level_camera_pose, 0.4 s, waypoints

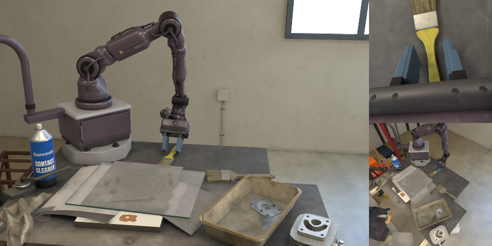R -44 589 1367, -17 78 -61, -97 -1 26, 38. Camera 616, 0 34 94, 100 0 0
R489647592483578439403499526038

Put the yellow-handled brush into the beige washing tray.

R489648591484578439403499525038
